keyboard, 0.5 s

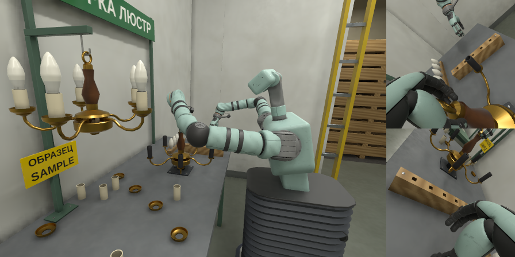R 162 377 1418, 0 100 0, -71 0 -71, 46, tips 13 10 105, 20 68 105, 5 68 106. L -59 260 1020, 0 100 -1, -7 -1 -100, 28, tips 13 -20 103, 20 -60 105, 5 -60 105. Base. Camera 498, 0 24 97, 100 -2 0

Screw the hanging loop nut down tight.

L> q52 z3 thumb -1 1 1 index 0 -1 0
